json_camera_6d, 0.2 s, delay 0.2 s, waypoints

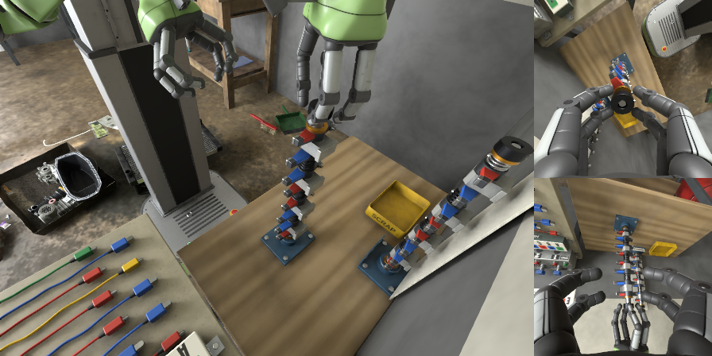R -92 -158 415, 51 80 32, 58 -59 56, 50, tips 18 -33 133, 18 33 132, -18 33 132, -18 -33 132. L 74 -98 332, -5 66 75, -20 -74 64, 26, tips 18 21 147, 18 -21 146, -18 -21 147, -18 21 147. Base. Camera 1285, 5 -66 -75
{"right": {"position": [-0.092, -0.158, 0.415], "rotation": [-0.638, 0.097, 0.764, 0.580, -0.592, 0.560], "gripper": 0.050, "thumb": [0.018, -0.033, 0.133], "index": [0.018, 0.033, 0.132], "middle": [-0.018, 0.033, 0.132], "ring": [-0.018, -0.033, 0.132]}, "left": {"position": [0.074, -0.098, 0.332], "rotation": [-0.978, 0.116, -0.172, -0.201, -0.745, 0.636], "gripper": 0.026, "thumb": [0.018, 0.021, 0.147], "index": [0.018, -0.021, 0.146], "middle": [-0.018, -0.021, 0.147], "ring": [-0.018, 0.021, 0.147]}, "base": [0.000, 0.000, 0.000]}

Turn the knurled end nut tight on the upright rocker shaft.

{"right": {"position": [-0.092, -0.158, 0.415], "rotation": [-0.638, 0.096, 0.764, 0.580, -0.592, 0.560], "gripper": 0.050, "thumb": [0.018, -0.033, 0.133], "index": [0.018, 0.033, 0.131], "middle": [-0.018, 0.033, 0.132], "ring": [-0.018, -0.033, 0.132]}, "left": {"position": [0.073, -0.098, 0.332], "rotation": [-0.978, 0.115, -0.172, -0.199, -0.745, 0.636], "gripper": 0.017, "thumb": [0.018, 0.016, 0.147], "index": [0.018, -0.017, 0.147], "middle": [-0.018, -0.016, 0.147], "ring": [-0.018, 0.016, 0.147]}, "base": [0.001, 0.000, 0.000]}
